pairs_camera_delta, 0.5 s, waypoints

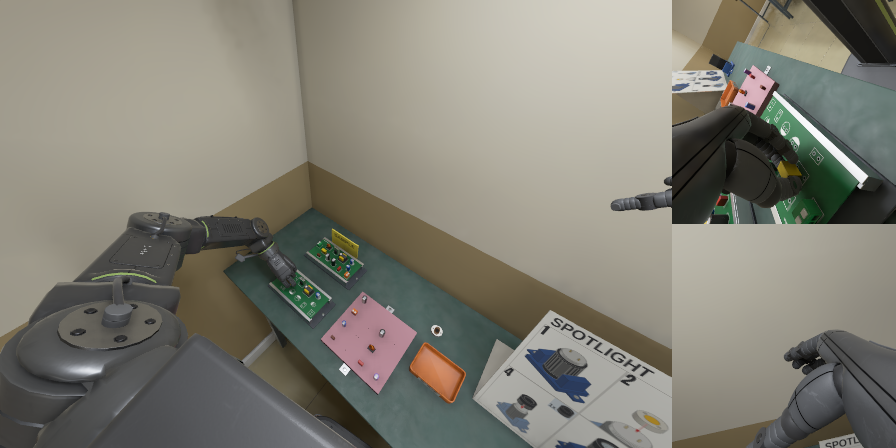R 351 -33 273, -27 -3 96, 93 -25 26, 81, tips 13 -10 103, 18 89 104, 3 90 105, -11 90 102, -24 88 86. L -156 186 804, 19 59 79, -64 -54 55, 12, tips 11 -27 104, 20 -49 105, 5 -53 105, -9 -36 47, -19 -35 43. Base. Camera 758, 0 -69 -72

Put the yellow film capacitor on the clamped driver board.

R: position x=+0 y=+0 z=+0 | L: position x=-1 y=+0 z=-3 rotation rx=+4.8 ry=+0.0 rz=-3.0 grip=-11 thumb thumb_x=+1 thumb_y=-7 thumb_z=-2 index index_x=+0 index_y=+1 index_z=-1 middle middle_x=+0 middle_y=+7 middle_z=-3 ring ring_x=+0 ring_y=+0 ring_z=+0 little little_x=+0 little_y=+0 little_z=+0 | base forward=+0 left=+0 turn_left=+0.0
